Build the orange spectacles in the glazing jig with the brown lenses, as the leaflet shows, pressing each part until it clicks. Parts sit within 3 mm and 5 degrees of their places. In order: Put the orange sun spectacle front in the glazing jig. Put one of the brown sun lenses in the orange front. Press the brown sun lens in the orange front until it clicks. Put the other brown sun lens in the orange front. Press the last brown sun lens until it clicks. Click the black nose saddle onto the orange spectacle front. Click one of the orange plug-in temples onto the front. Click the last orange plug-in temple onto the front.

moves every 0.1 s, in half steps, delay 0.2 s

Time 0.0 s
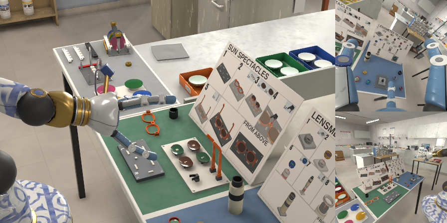C532 R494653491592529525526501404142t500418647i571541647m429541647e358620494

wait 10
B501504500
B503515500
B506528500
B509538500
B509542500
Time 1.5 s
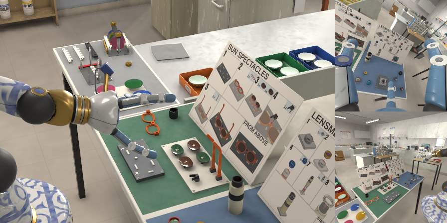C532 R493653497592529526526501404142t500418647i571541647m429541647e357620500

B508539500
B506529501
B504515501
hold
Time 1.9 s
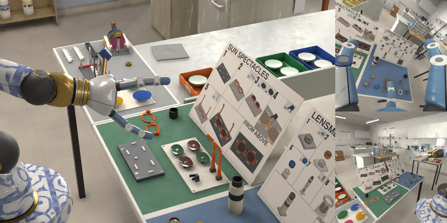C532 R490653513592529525526501404142t500418647i571541647m429541647e355620515

hold
hold
hold
hold
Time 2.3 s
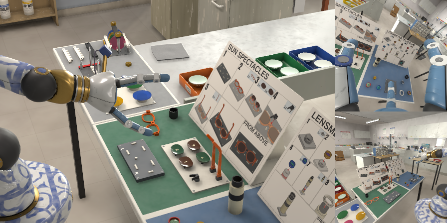C532 R491653514592529526526501404142t500418647i571541647m429541647e355620517

hold
hold
R514512497t500502500i499499500m501499500
R531528490498498501500t500507500i494497500m506497500
R553548485495494503500t500512500i490494500m510494500
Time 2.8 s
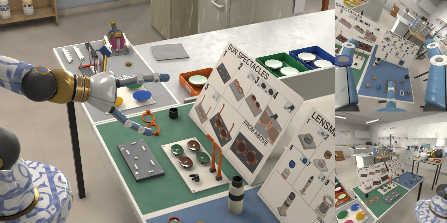C532 R491653514592529526526501404142t500418647i571541647m429541647e356620516

R569562484492492506500t500511500i490495500m510495500
R578572490485488510500t500508500i491495500m509495500
R580576501479484511500t500506500i491495500m509495500
R570570517473482514500t500505500i491494500m509494500
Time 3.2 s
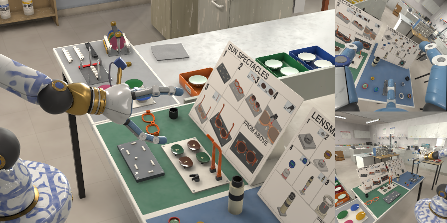C532 R503664511590533529531498405122t500431647i560535647m440535647e377613513

R559562530471480513500t500505500i491495500m509495500
R543550543471478513500t500506500i491495500m509495500
R532544548470476511500t500508500i491495500m509495500
R525538555470476511500t500508500i491494500m509494500
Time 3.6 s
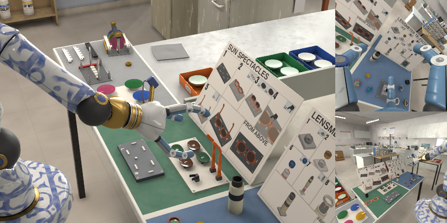C532 R516678515582547533545484412101t500438647i549528647m451528647e398611518

R520534559472474511500t500508500i490494496m510494496
R513530563471474509500t500508500i490494492m510494492
R506528562472472506500t500508500i490494488m510494488
R501526565472472506500t500510496i496498494m504498494
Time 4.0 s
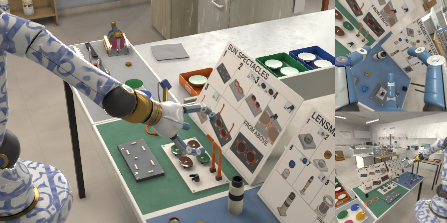C532 R521687527571561536562471427076t500448647i537521645m463521645e407612522

R496524565473472505500t500511491i497498494m503498494
R493522567473472505500t500512488
R489520565472470503500t500510495i494497497m506497497
R485520565474470502500t500514498i483490491m517490491
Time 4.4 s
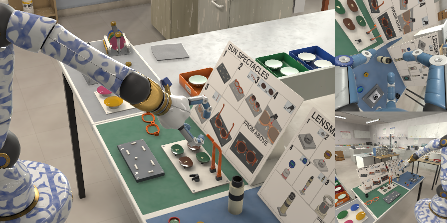C532 R521693541561571535576461448055t500461641i530517635m470517635e410612525

R482522564474470502500t500497502i500501500m500501500
R478520561473470501500t500497497i505503502m495503502
R475520559475468500500t500495497
R473518555475468500500t500500497
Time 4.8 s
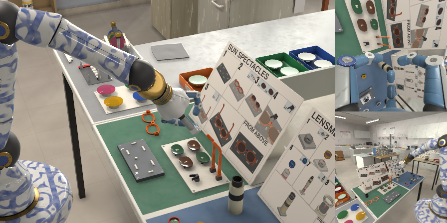C532 R518697554552579533585454474038t500469638i522513631m478513631e411613529

R471518552474470498500
R471520547476470497500
R471522543476468497500
R475522538476468497500
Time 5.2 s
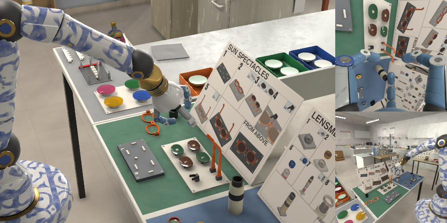C532 R512701566546584529587451502049t500467634i528516634m472516634e411613531

R482522539475468495500
R486522541477468494500
R490520546479466495500
R492522554482466496500
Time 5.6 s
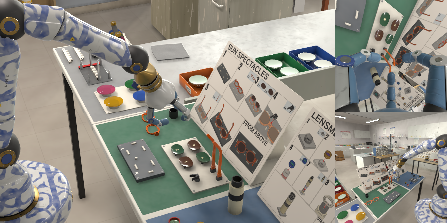C532 R507706574543587524582451530049t500467634i528516634m472516634e412614535

R493522563484464495500
R491520568486464496500
R488518572488462499500
R486520571488462502500
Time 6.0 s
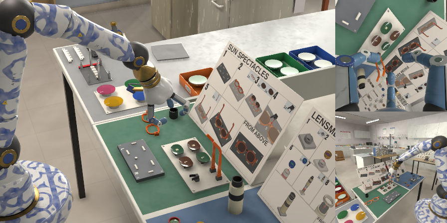C532 R506710584541589522571454553049t500467634i528516634m472516634e415615540

R483522570487462505500
R479522568485464506500
R478522566483466507500
R476524562482466509500
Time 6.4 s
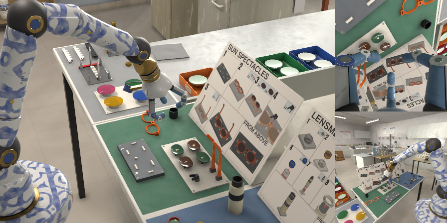C532 R503715599533591524554461575049t500467634i528516634m472516634e420619547

R475528561483466511500
R472532558484466513500e525534548
R470536554482468514500
R467544554481468515500
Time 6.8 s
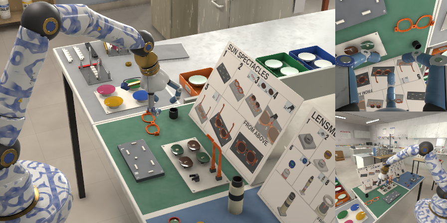C532 R497721613520596518533476591049t500467634i528516634m472516634e427626558

R465552550480472517500
R464566544482476517500
R466578534483482516500
R476572519490490510500
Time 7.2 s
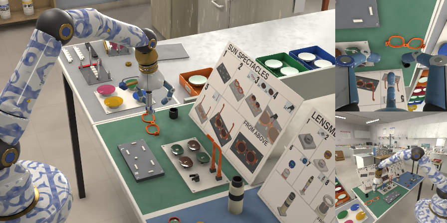C532 R490729623508599508516491598049t500467634i528516634m472516634e431634566

R492554506
R497528499
hold
hold
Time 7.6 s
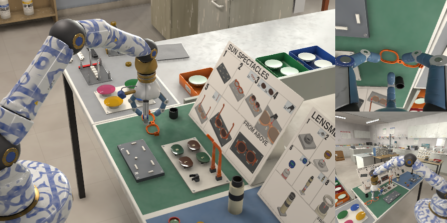C532 R485743627500600500508500600049t500467634i528516634m472516634e436644574

hold
hold
R511510499
R520522499500502500500
R521536498
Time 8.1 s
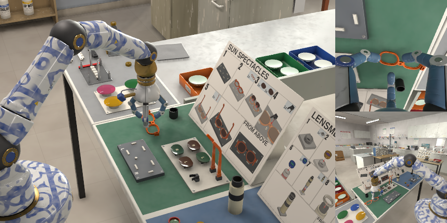C532 R485745627500600500508500600049t500467634i528516634m472516634e436645575

R514544497
R506538499
R503526501
hold
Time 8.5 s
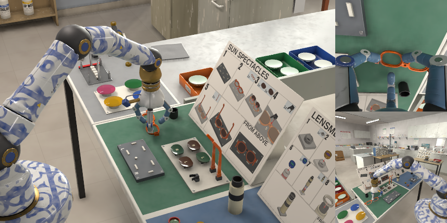C532 R489753627500600500509500600049t500467634i528516634m472516634e440650576

hold
hold
Rt500505499i496498499m504498499
hold
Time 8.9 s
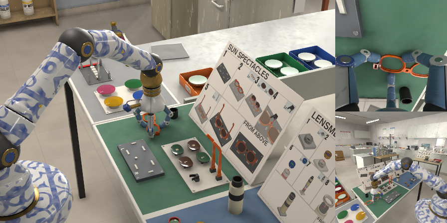C532 R489755627500600500509500600049t500467634i528516634m472516634e440650577

Rt500499499i500500499
Rt500500499i499499499m501499499
Rt500502498i496497498m504498498
hold
R499500498i495497497m504498497
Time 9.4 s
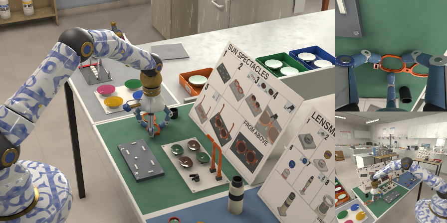C532 R489755627500600500509500600046t500469633i527516633m474515633e440650577

R499498498t500503499
R500492500
R500484500i495498498m504498498
R500478500
R500476500
R500480500
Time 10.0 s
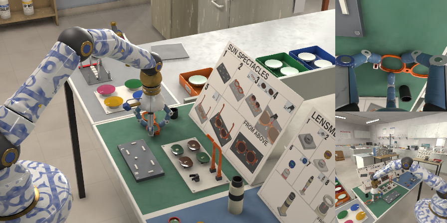C532 R489753627500600500509500600046t500469633i527515633m473515632e439649576

hold
R500496500
hold
hold
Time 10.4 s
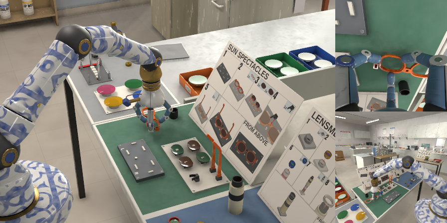C532 R489749627500600500509500600046t500469633i527515633m473515632e439648575

R498488492
R498476479500498500500
R495464457498496501500
R493460436498494501500
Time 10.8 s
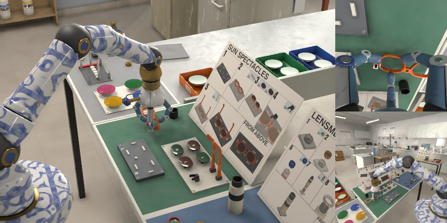C532 R489747625500600500508500600046t500469633i527515633m473515632e438645574

R493466418497492499500
R491474405497490499500
R491484401498490501500
R490490399498490501500
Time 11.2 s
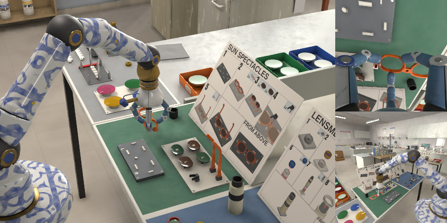C532 R487740609501600499503501600046t500469633i527515633m473515632e435634564

R490498399496490502500
R491506401496490502500e487474462
R492518407496492502500
R492526421496494502500
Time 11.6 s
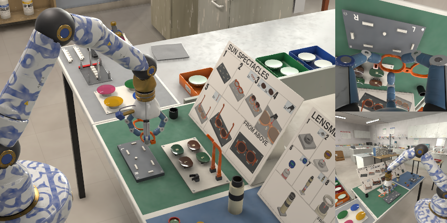C532 R485740589500600499496501600046t500469633i527515633m473515632e432627553

R494528442
R497524465
R498514483
hold
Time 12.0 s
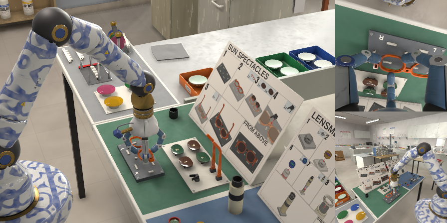C532 R484745576500600497493503600046t500469633i527515633m473515632e433625549

hold
hold
R496512500499502498500
R493522499
R496524500500502500500
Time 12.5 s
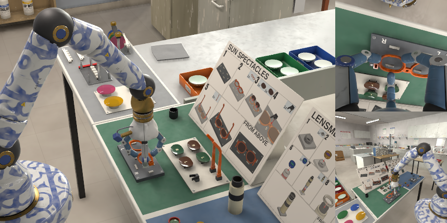C532 R484746575500600497493503600046t500469633i527515633m473515632e433626550

R498518501
R500512500
R500508500
R500504500
